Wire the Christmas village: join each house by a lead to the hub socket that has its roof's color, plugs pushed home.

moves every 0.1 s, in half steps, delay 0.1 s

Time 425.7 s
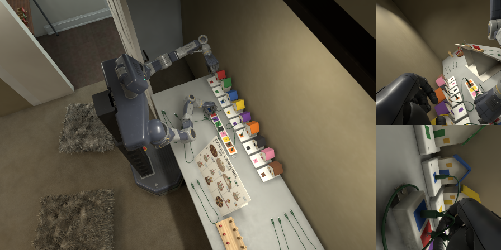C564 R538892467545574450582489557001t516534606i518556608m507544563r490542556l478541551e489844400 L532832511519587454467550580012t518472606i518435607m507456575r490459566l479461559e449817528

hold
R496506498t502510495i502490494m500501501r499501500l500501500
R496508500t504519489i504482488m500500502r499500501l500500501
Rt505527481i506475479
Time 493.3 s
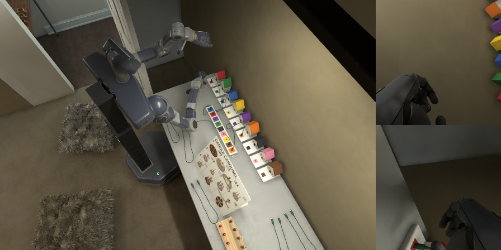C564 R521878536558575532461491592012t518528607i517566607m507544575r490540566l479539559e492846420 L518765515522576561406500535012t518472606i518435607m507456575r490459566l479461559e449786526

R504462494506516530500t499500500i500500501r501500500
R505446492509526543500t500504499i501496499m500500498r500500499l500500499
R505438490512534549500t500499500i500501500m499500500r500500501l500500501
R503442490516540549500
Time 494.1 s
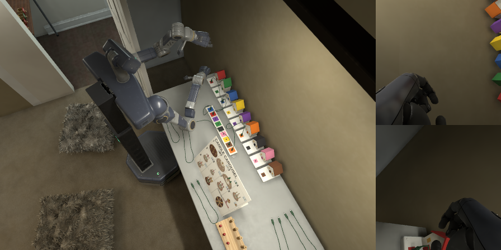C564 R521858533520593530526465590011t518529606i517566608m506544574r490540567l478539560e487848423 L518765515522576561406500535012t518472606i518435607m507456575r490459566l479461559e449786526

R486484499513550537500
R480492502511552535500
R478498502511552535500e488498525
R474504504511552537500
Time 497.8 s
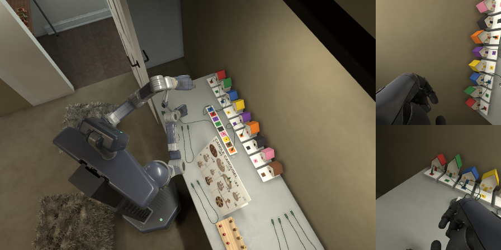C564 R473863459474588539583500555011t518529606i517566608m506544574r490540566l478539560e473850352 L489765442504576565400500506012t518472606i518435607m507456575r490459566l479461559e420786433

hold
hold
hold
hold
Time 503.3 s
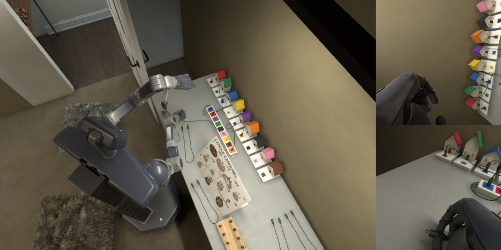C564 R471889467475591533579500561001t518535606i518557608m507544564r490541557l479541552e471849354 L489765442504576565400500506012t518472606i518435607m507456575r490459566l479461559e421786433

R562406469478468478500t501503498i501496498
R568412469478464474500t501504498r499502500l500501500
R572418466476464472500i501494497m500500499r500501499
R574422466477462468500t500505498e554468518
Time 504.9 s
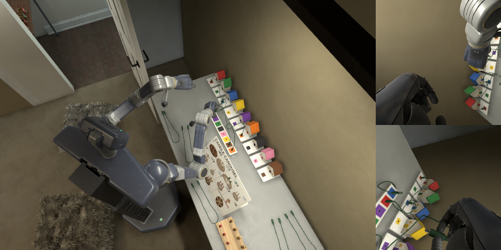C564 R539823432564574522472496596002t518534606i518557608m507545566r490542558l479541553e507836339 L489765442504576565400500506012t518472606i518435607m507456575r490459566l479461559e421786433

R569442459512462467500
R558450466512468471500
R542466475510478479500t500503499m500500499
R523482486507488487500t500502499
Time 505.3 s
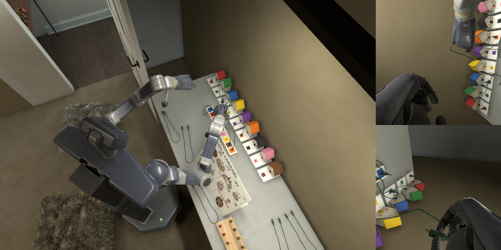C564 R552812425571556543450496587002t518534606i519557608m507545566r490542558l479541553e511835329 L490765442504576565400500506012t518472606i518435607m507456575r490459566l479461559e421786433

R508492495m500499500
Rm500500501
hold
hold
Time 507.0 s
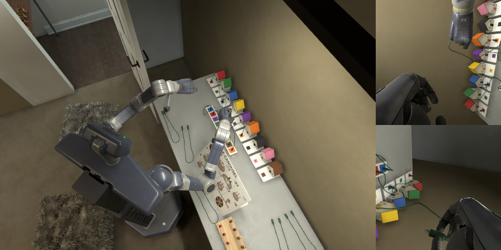C564 R558811416569554548445497583002t518534606i519557608m507544566r490542558l479541553e520835318 L494765431502576565400500503012t518472606i518435607m507456575r490459566l479461559e426786419

B474446518
B473442519
B473441519
B472441519
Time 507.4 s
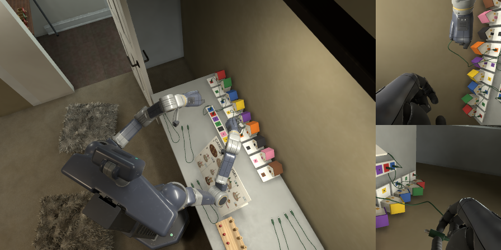C564 R568811401566554552440496580002t518534606i519557608m507544566r490542558l479541553e535835302 L503765412498576565400500497012t518472606i518435607m507456575r490459566l479461559e436786397

B473444518
B475448517
B478453515
B482460513
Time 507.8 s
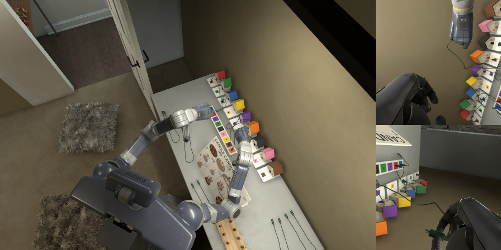C564 R579811387563554555436496577002t518534606i519557608m507544566r490542558l479541553e550835287 L513765395495576565400500492012t518472606i518435607m507456575r490459566l479461559e446786377

B486469510
L494502502 B490479507
B494489504
B497495502
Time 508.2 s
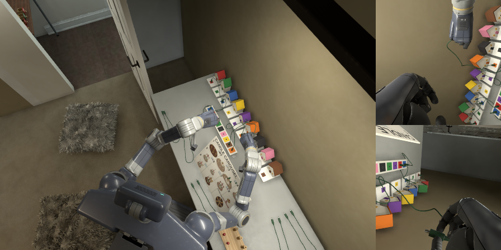C564 R583811382562554557434496575002t518534606i519557608m507544566r490542558l479541553e557834281 L518765388493576564401499490012t518472606i518435607m507456575r490459566l479461559e450786369

B494492503
B488483506
B482473509
B476464512
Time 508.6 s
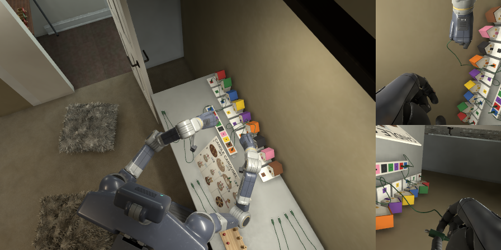C564 R584811379561554557433497574002t518534606i519557608m507544566r490542558l479541553e561835275 L518765385492577564401500488012t518472606i518435607m507456575r490459566l479461559e453786362

B471457514
B468452516
B466448518
B464446519
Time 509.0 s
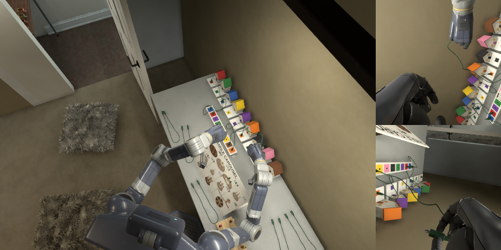C564 R593811363558554561430496571002t518534606i519557608m507544566r490542558l479541553e574835260 L527765365489576564401500483012t518472606i518435607m507456575r490459566l479461559e462786341

B463446519
B464447518
B466449517
B469453516
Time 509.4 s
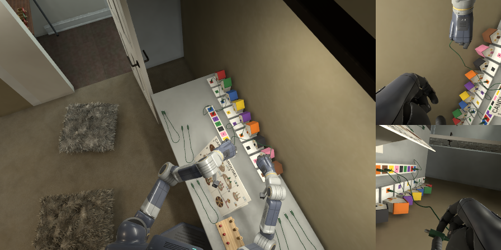C564 R603811347555554564426496567002t518534606i519557608m507544566r490542558l479541553e590835243 L537765345485576563402500478012t518472606i518435607m507456575r490459566l479461559e473786318

B473459514
B478466512
B483474509
B488483506
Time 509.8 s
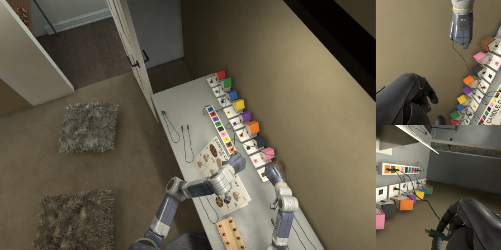C564 R610811337552554566423496564002t518534606i519557608m507544566r490542558l479541553e600834234 L544765333483576563403500474012t518472606i518435607m507456575r490459566l479461559e481786303

hold
hold
hold
hold
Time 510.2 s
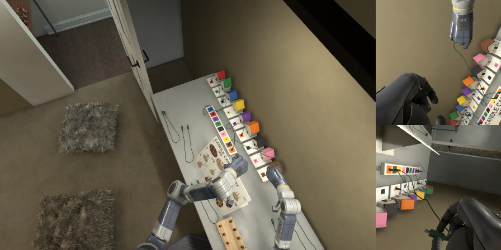C564 R610811337552554566423497564002t518534606i519557608m507544566r490542558l479541553e602834232 L544765333483576562404500474012t518472606i518435607m507456575r490459566l479461559e482786302

hold
hold
hold
hold
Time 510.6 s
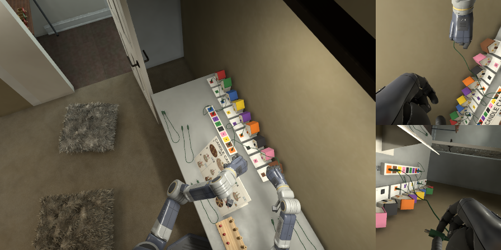C564 R611811336552554566423496564002t518534606i519557608m507544566r490542558l479541553e602835232 L545765332483576562403500474012t518472606i518435607m507456575r490459566l479461559e482786301

hold
hold
hold
R507498510501512490500
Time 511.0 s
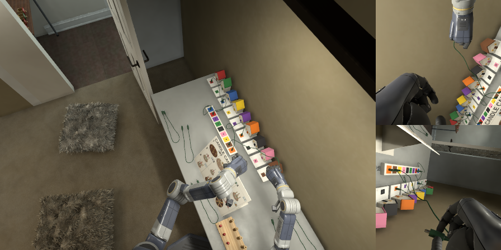C564 R610811337552554566423497564002t518534606i519557608m507544566r490542558l479541553e602835232 L544765332483576562404500474012t518472606i518435607m507456575r490459566l479461559e482786301

R516496523504526478500
R521500539506536467500
R526508548509542463500m500500499
R528528556511544465500t501503499i501495497m500500498r500501499l500501499
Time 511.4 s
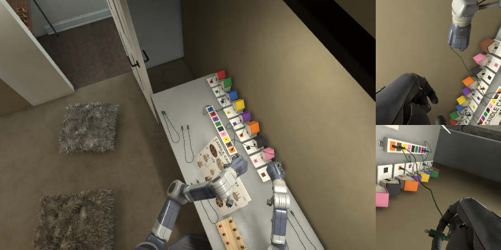C564 R617811344577539551442508581002t518534606i519557608m507545566r490542558l479541553e599834238 L544765332483576562404500474012t518472606i518435607m507456575r490459566l479461559e482786301

R527556558510538473500t501504499i501494497r500501498
R514590549505518486500t501505498m500500498
R503616534500496498500t501506497i501494496l500500499
R497626518497480512500
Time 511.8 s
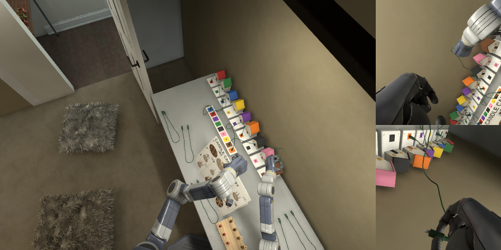C564 R621828355587528541455511589001t519534606i519556607m507545563r490543557l478541552e591839240 L544765332483576562404500474012t518472606i518435607m507456575r490459566l479461559e482786301

R490624507494472521500t501507497i501493496
R486614499492468523500i501493497r500500499 L498500496
R486606497494468525500
R488594497496472524500
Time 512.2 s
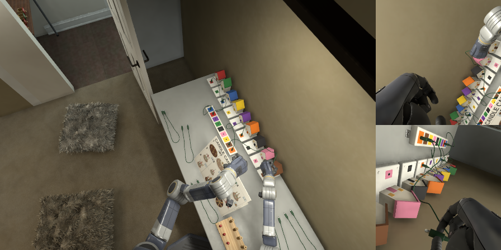C564 R618854356570543556435506576001t519534606i519556608m507545563r490543556l478541551e594841232 L545765332483576562403500474012t518472606i518435607m507456575r490459566l479461559e482786301

R490582495496476520500
R492570495495480518500e522484498
R492560495497484516500e506494504
R490548497499490510500t500506498i501494497m500501499l500501500e496498506
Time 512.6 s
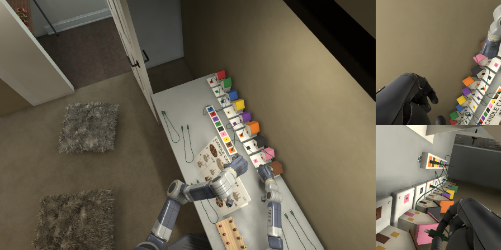C564 R617870356555553564425498566001t519534606i519556608m507544563r490543556l478541551e599838231 L545765332483576562403500474012t518472606i518435607m507456575r490459566l479461559e482786301

R494536498500494504500t500504499i501496498e493500509
R494522498t500503499i501497498m500500501r500500501l501500501e496500506
Rm500499502e500498504
Rm500499503r500499502l501499502
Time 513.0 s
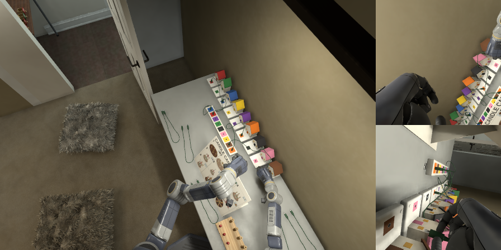C564 R616876356552554566423497564002t518534607i519556608m507545564r490543557l478542552e598839231 L544765332483576562404500474012t518472606i518435607m507456575r490459566l479461559e482786301

hold
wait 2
R500500500
R500498500
hold
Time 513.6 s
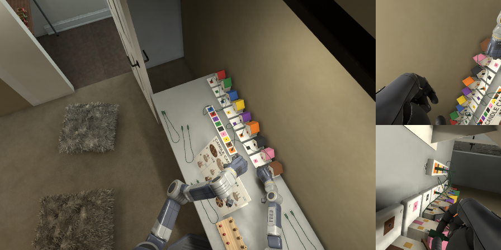C564 R616875356552554566423497564002t518534606i519556608m507544565r490542558l479541553e598838231 L545765332483576562403500474012t518472606i518435607m507456575r490459566l479461559e482786301

hold
hold
R500514496
R503530492498500498500
R503544492
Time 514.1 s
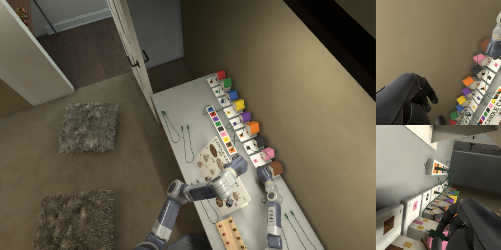C564 R616877355552554566423497564002t518534606i519556608m507544565r490542558l479541553e597839231 L545765332483576562403500474012t518472606i518435607m507456575r490459566l479461559e482786301

R503548492498502496500
R502546494
R500538496
R500528498
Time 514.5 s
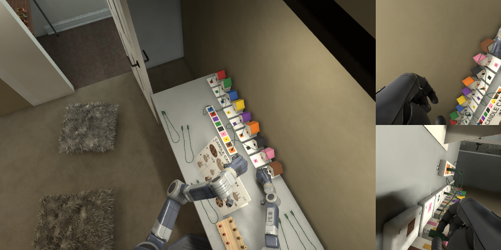C564 R617887354554555564424500565002t518534606i519556608m507544565r490542558l479541553e593842233 L545765332483576562403500474012t518472606i518435607m507456575r490459566l479461559e482786301

R500518498
hold
hold
hold
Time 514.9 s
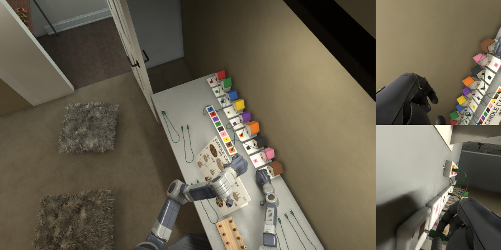C564 R618890354554555564424500565002t518534606i519556608m507544565r490542558l479541553e591842233 L545765332483576562403500474012t518472606i518435607m507456575r490459566l479461559e482786301

R498504500
R498506500
R498508500
R498510500
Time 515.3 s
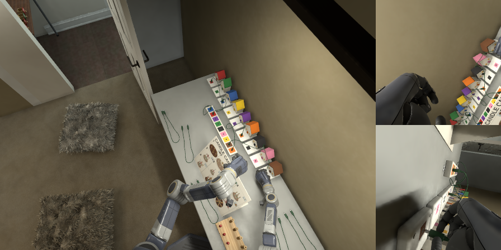C564 R618891354554555564424500565002t518534606i519556608m507544565r490542558l479541553e591842234 L545765332483576562403500474012t518472606i518435607m507456575r490459566l479461559e482786301

R498508500
R500506498
hold
R498504498t501504498i500497499
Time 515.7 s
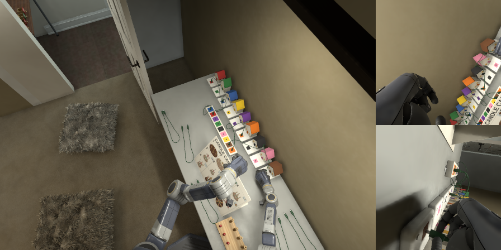C564 R618892354554554564424500565001t518534606i519556608m507544565r490542558l479541553e590842234 L544765332483576562403500474012t518472606i518435607m507456575r490459566l479461559e482786301

Rt501505498i500496499
Ri500495498m500500499r499501499l500500499
R498504500498500500500t501506497i501494497m500501498
R498502498491500509500t501507497i501493497r500501498l500501499
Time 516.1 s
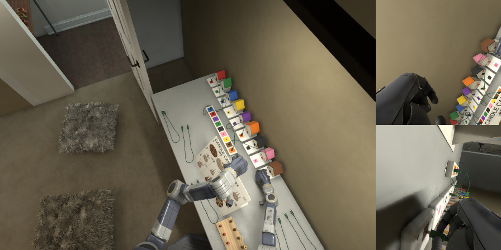C564 R618892354554555564424500565001t518534606i519556608m507545565r490542558l478541552e590842235 L544765332483576562403500474012t518472606i518435607m507456575r490459566l479461559e482786301

R498502496485500519500l500501499
R502502494484500523500t502506497i501494497m500500499
R499502492484500521500t502504498i501496498
R498502494485498517500t500505498i501494497
